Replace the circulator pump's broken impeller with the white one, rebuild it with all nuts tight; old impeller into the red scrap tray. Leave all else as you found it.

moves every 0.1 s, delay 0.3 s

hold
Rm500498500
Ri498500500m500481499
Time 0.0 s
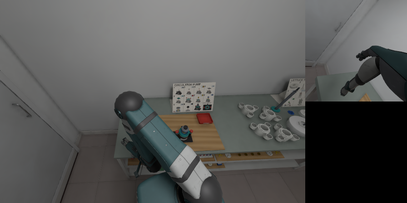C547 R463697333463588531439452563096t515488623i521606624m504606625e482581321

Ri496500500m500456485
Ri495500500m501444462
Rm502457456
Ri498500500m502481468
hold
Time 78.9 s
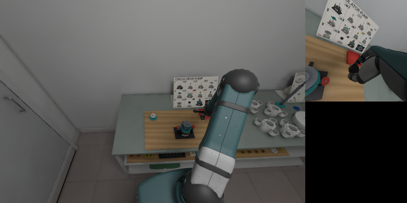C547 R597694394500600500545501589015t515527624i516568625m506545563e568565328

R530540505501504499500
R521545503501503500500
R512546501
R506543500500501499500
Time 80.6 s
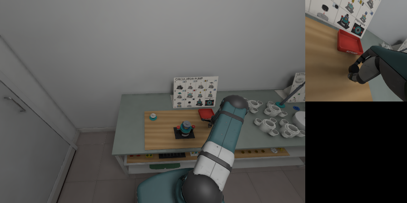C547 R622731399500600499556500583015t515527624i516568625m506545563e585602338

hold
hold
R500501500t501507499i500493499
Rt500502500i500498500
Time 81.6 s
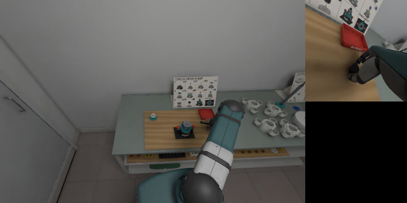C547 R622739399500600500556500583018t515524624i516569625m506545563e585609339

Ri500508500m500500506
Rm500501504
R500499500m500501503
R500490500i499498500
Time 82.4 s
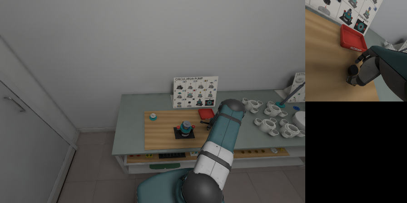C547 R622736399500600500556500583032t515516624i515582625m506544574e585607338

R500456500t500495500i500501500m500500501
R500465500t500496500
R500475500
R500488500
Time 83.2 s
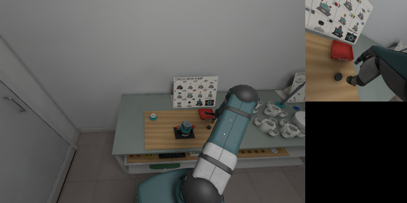C547 R622710399500600500556500583029t515516624i515578625m506544574e582583333

Rt500497501i500504501
Rt500490502i500510502
Rt500480501i500521500
Rt500477499i500520499
Rt501484498
Rt500490498i500509498
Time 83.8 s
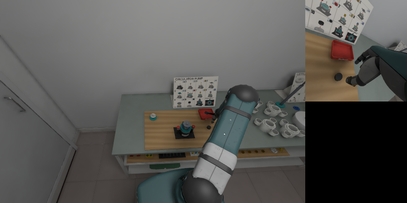C547 R622710399500600500556500583035t515513625i515582626m506544574e582583333

hold
Rt500497499
R500499500t500507501i500494501
R500496500t500515501i500487501
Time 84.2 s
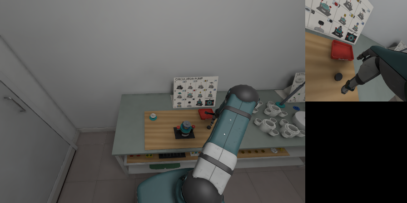C547 R622710399500600500556500583069t515490624i515604624m506544574e582583333

R499492500t500514500i500488501
R496487499t500511496i500493499
R492484498500499500500t500510490i500492490
R485483497500498500500t501512484i500490485
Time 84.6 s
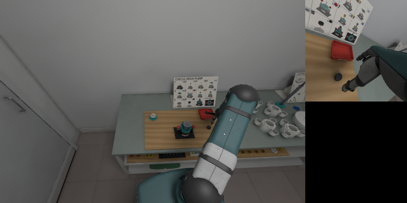C547 R622709399500600500556500583055t515499625i515594627m506544574e581583333

R480484496500497500500t501509486i501489483
R475487495500496500500t501510491i501491490
R472490495500496500500t501510496i502490496
R471493494500496500500t500502500i500499499
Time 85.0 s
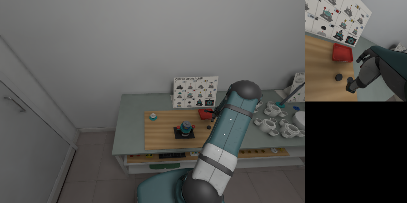C547 R617702398500600500554500584034t516514613i515581615m506544574e579577331

R470495494500496500500t500502499i500497499m500500498
R470496494499496501500i500496500m500500501
R469498495499495501500t500502499m500500501
R470499495500495500500t500502500
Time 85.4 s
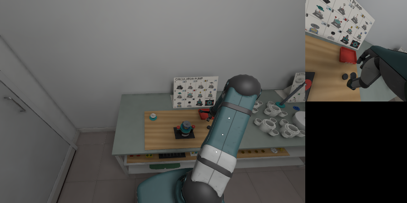C547 R606698395501600500549499587022t517521607i517573608m506544574e573570330

R469500494500495500500i500499499
R469499494500495500500t501503499i501497498m500500498
R469500494500495500500t500499500i500499500m500500499
R469500494500494500500t500501500i500498500m500500499
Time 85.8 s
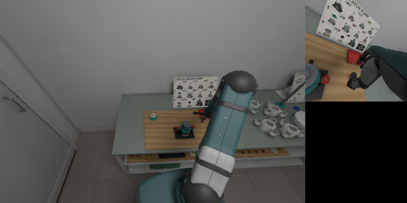C547 R593697393500600500543500590018t516523606i517568608m506543574e568566330

R470500495500494500500t500501501i499502501m500500501
R471500495499495501500
R473500495499495501500
R477500496500496500500
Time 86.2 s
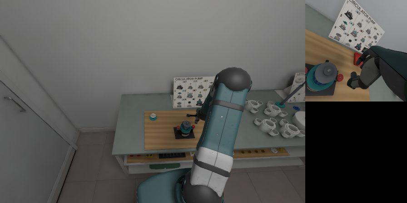C547 R581697390501600500535499594016t517524606i517567607m506543573e562564330

R481500497500496500500
R486500497500497500500
R490500498
hold
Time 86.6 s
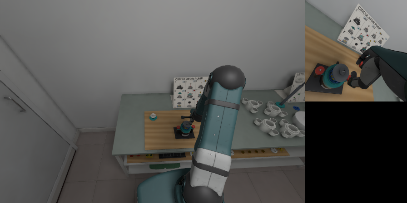C547 R571697388500600500529500596016t517526607i517569608m506543574e557562330

R498500500
hold
hold
R499508500
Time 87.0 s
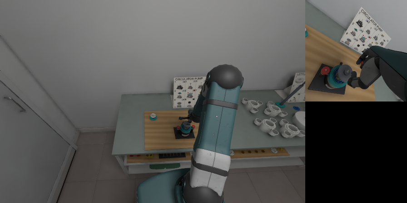C547 R567697387500600500527500596016t517526607i517569608m506543574e555562330

R499517501500500500500
R500523501
R500524500
R500520499
R500514500
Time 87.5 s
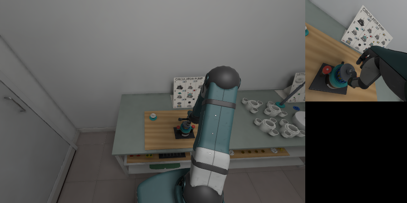C547 R567702388500600500527500596016t517526607i517569608m506543574e556564333

R500507500
hold
hold
Rt501505500i501495501
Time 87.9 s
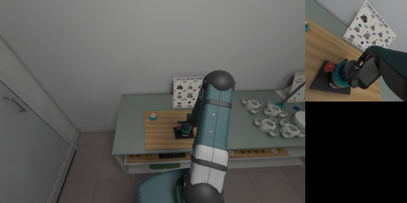C547 R567709388500600500527500596015t517526607i517569607m506543574e557571337

hold
hold
Rt500498500i500495500
Ri500495500
Ri500495500
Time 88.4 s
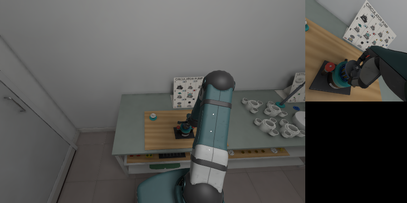C547 R567709388500600500527500596011t517529607i518565608m506543574e557571338

Ri501495500
Rt500501499i500499499
Rt500503499i500498499m500500499
Ri500498498m500500497
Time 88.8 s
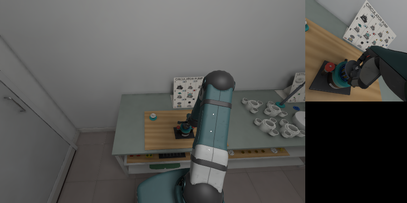C547 R567709388500600500527500596011t517527607i518561608m506543574e557571338

Rt500503499
Rt500501499i500498499m500500497
R500500500m500500497
Rm500500497
